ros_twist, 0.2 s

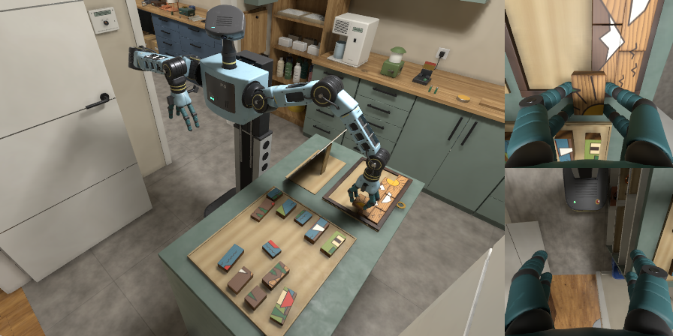R 350 29 1168, 0 0 -100, 0 100 0, 112, tips 19 -66 131, 19 66 131, -19 66 131, -19 -66 131. L 16 724 940, 0 0 -100, 0 100 0, 39, tips 19 27 131, 19 -28 131, -19 -28 131, -19 27 131. Base. Camera 891 909 1787, -56 -50 -66, -68 73 2

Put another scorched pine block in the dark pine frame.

right_twist: {linear: {x: -0.009, y: -0.001, z: 0.003}, angular: {x: 0.00, y: -0.01, z: 0.00}}
right_gripper: {position: 0.112}
right_thumb: {thumb_x: 0.000, thumb_y: 0.000, thumb_z: 0.000}
right_index: {index_x: 0.000, index_y: 0.000, index_z: 0.000}
right_middle: {middle_x: 0.000, middle_y: 0.000, middle_z: 0.000}
right_ring: {ring_x: 0.000, ring_y: 0.000, ring_z: 0.000}
left_twist: {linear: {x: -0.008, y: -0.001, z: 0.000}, angular: {x: 0.00, y: 0.00, z: 0.00}}
left_gripper: {position: 0.025}
left_thumb: {thumb_x: 0.000, thumb_y: 0.000, thumb_z: 0.000}
left_index: {index_x: 0.000, index_y: 0.000, index_z: 0.000}
left_middle: {middle_x: 0.000, middle_y: 0.000, middle_z: 0.000}
left_ring: {ring_x: 0.000, ring_y: 0.000, ring_z: 0.000}
cmd_vel: {linear: {x: -0.221, y: 0.005}, angular: {z: 0.01}}
